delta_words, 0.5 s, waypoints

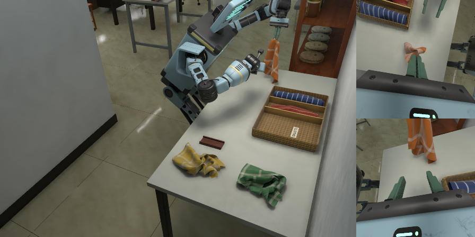R 434 862 1608, 38 60 70, 88 -1 -47, 56. L 573 740 1785, -22 88 -43, -88 0 47, 2. Base. Camera 1825, -4 60 80, 100 7 0

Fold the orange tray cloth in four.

R left 20 up 9 near 5 tipaway 14 tipright 7 open 6 L left 17 up 53 near 9 tipnear 7 tipleft 4 close 2 B500500500
